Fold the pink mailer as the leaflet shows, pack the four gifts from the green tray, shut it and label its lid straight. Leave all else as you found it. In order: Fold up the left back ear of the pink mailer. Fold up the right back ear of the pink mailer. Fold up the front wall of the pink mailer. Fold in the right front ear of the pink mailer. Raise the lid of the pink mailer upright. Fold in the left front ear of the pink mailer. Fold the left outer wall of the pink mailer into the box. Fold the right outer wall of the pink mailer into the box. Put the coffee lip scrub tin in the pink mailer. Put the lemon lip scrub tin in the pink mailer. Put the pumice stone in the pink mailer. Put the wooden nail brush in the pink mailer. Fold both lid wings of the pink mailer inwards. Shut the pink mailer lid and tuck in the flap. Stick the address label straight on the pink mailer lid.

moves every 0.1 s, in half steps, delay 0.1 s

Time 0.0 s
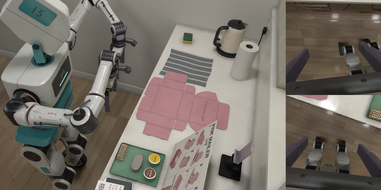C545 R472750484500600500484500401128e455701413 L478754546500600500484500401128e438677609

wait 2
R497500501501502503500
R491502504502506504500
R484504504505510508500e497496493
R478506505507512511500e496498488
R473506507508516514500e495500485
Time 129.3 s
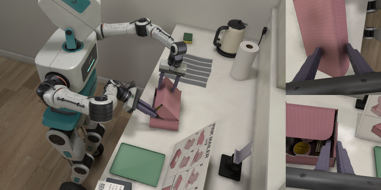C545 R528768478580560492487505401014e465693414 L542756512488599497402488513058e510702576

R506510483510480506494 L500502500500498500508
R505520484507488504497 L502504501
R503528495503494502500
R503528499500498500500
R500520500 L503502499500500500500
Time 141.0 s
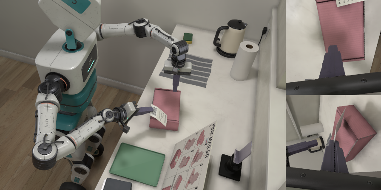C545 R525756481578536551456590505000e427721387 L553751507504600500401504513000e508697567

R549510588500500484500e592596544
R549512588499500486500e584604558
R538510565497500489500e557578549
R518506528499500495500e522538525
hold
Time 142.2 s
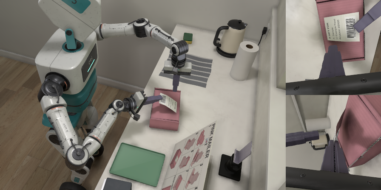C545 R535758499581527551466594504000e445742398 L553751507504600500401504513000e508697567

R498504499
R496518500e489522503
R492534502e481540507 L501506498
R489538503e477544507 L506536487
R487532502e476542509 L510570476
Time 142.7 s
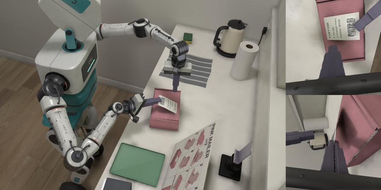C545 R533764500581527551466594504000e442749399 L553754506504600500401504513000e508699566

R488530500e476540509 L511580474
R490526501e476536509 L507570481
R495516501e484522507 L503556490
Re495506501 L502544497
L500536500
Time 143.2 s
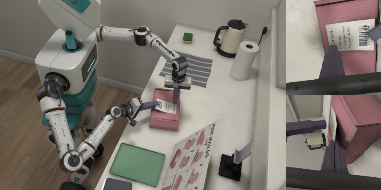C545 R531769500581527551466594504000e437756401 L555772501504600500401504513000e509708563

R500500500 L500530500
L500518500
hold
hold
R500500500500498500512
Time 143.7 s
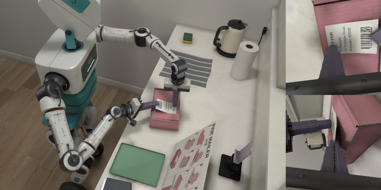C545 R531769500581527551466594504000e437756401 L555774501504600499401504513000e509709563

hold
hold
hold
hold
R503502499
R489502491e483506497
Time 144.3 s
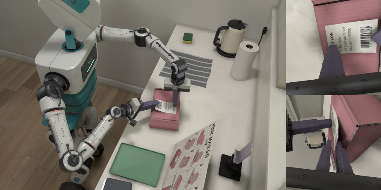C545 R531769500581527552466594504012e437755401 L555774501504600499401504513000e509709563

R464502478e452512487
R476494474500500504497e462506489
R525480485501500510500e512494503
R569480495502500513495e555480510
R586492496502500515500e572466513
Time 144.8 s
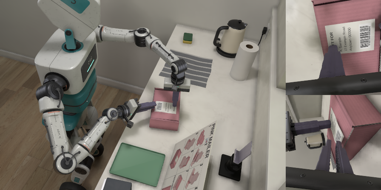C545 R531766496580530552462592504012e436755400 L555774501504600499401504513000e509709563

R587504492503500518495e567464513
R581512490502500515500e558468516
R560522494503502511500e540482515
R531534495501502505500e514500508
R501534498499500502500e493514503
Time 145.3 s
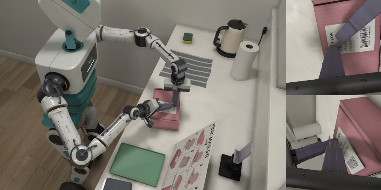C545 R550769494576539552450587507000e449749404 L555774501504600499401504513000e509709563

R476518502
R460514504
R452514506
R452514506
R451516508
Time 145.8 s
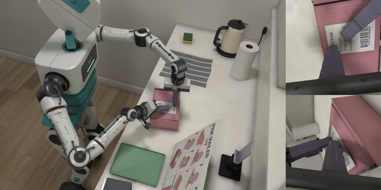C545 R544771495577538552452588506000e443753402 L555774501504600499401504513000e509709563

R448518508
R448518508
R448518508e478496487
R449514507
R459514506
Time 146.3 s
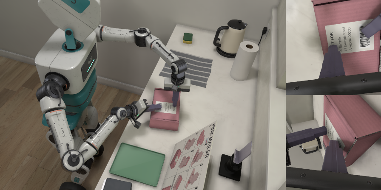C545 R532771496577538552453588506000e437755400 L555774501504600499401504513000e509709563

R477514503
hold
hold
hold
R489474491500500512510 L502476501502500501510
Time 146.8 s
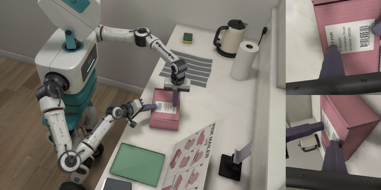C545 R529772497576538552452588506000e435755400 L555774501504600499401504513000e509709563

R486440480503500518516 L500436504500498500518
R492432460504500524500 L487418522499498497500
R494452445504498533527 L474430547499498495520
R498462438504500535500 L468450565498496492500e505466596
R498464438504500535511 L462464575498494492511e498468604
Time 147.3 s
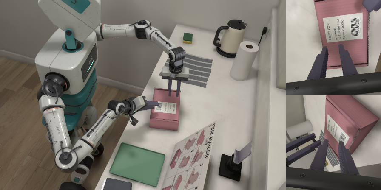C545 R527758485565554553432573509027e436737392 L550757510508600499401508510028e510700577

R495464439506500536500 L457468579500496493500
R495464439506500536511 L457468582500496493510
R497464440506500536500 L458470580500494493500
R499464441504498535512 L458470580500494493511
R497464440504498535500 L458470580498496492500
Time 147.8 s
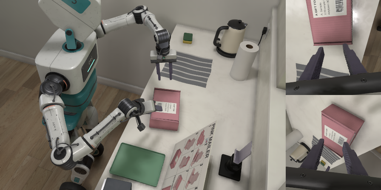C545 R527748467543570556412546511060e438727391 L539748532517598498402517506060e505696603

R497466444505500534500e525472508 L462472575500496493500
R497480466501500522500 L475482545
L491494515500498500500
R501504498499502502500
hold
